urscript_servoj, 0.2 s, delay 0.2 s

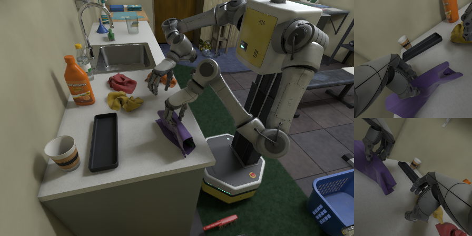R joints 61 41 -76 126 20 -72 76, 578 16 1023, 18 11 -98, 86 47 21, 60, tips 12 13 134, 25 89 136, 6 89 135, -12 89 131. L joints 26 36 -32 132 14 -105 58, 570 224 1012, 7 1 -100, -99 -15 -7, 20, tips 14 -26 136, 25 -62 137, 6 -62 135, -12 -61 132. Torso joints 792. Base. Camera 727 755 1505, -23 -72 -66, -96 28 3
servoj([1.0690, 0.7183, -1.3328, 2.1973, 0.3482, -1.2509, 1.3237]) # right
rq_move(108) # right
set_thumb([0.012, 0.013, 0.134]) # right
set_index([0.025, 0.089, 0.136]) # right
set_middle([0.006, 0.089, 0.135]) # right
set_ring([-0.012, 0.089, 0.131]) # right
servoj([0.4555, 0.6243, -0.5524, 2.3026, 0.2386, -1.8250, 1.0059]) # left
rq_move(207) # left
set_thumb([0.014, -0.026, 0.136]) # left
set_index([0.025, -0.062, 0.137]) # left
set_middle([0.006, -0.062, 0.135]) # left
set_ring([-0.012, -0.061, 0.132]) # left
set_torso([0.792])
set_base([0.000, 0.000, 0.0000])

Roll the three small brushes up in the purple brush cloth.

servoj([1.0695, 0.7182, -1.3326, 2.1974, 0.3491, -1.2514, 1.3236]) # right
rq_move(109) # right
set_thumb([0.013, 0.013, 0.134]) # right
set_ring([-0.012, 0.088, 0.131]) # right
servoj([0.4582, 0.6370, -0.5450, 2.3512, 0.2385, -1.8334, 0.9910]) # left
rq_move(243) # left
set_thumb([0.016, -0.046, 0.130]) # left
set_index([0.023, -0.050, 0.133]) # left
set_middle([0.006, -0.058, 0.133]) # left
set_ring([-0.012, -0.058, 0.131]) # left
